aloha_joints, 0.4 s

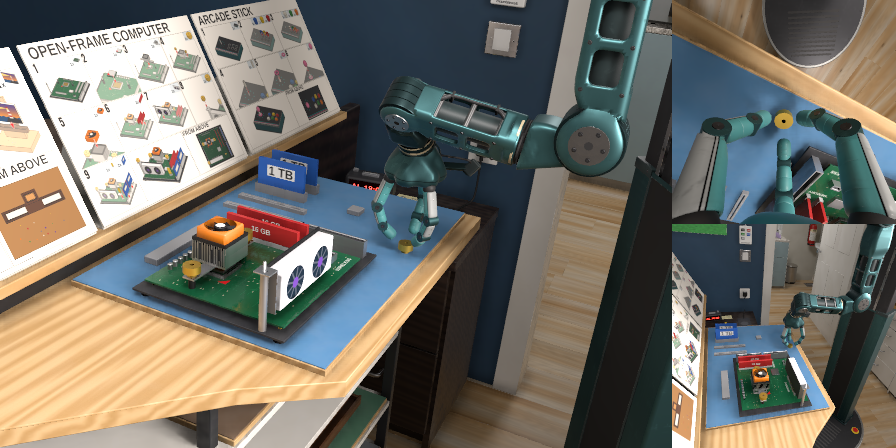R joints 26 -9 106 -40 -100 -90, 265 -167 49, 0 1 -100, 53 85 1, 36, tips 0 -26 152, 22 13 153, -23 13 152. Torso joints 825. Base. Camera 478 946 563, -8 -91 -41, -100 5 7
[0.453, -0.151, 1.850, -0.700, -1.741, -1.572, 0.24, 0.000, -0.026, 0.152, 0.022, 0.013, 0.153, -0.023, 0.013, 0.152, 0.825, 0.000, 0.000, 0.000]

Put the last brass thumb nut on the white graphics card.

[0.453, -0.150, 1.784, -0.694, -1.690, -1.529, 0.24, 0.000, -0.027, 0.153, 0.023, 0.013, 0.153, -0.023, 0.014, 0.152, 0.825, 0.000, 0.000, 0.000]
